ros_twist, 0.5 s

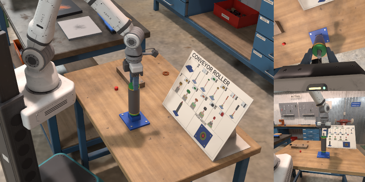R 253 -389 1002, 0 1 -100, -55 -84 -1, 45. Camera -757 -1294 1943, 61 54 -59, 66 -75 0

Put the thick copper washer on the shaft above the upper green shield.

twist: {linear: {x: 0.000, y: 0.000, z: 0.000}, angular: {x: 0.00, y: 0.00, z: 0.00}}
gripper: {position: 0.060}
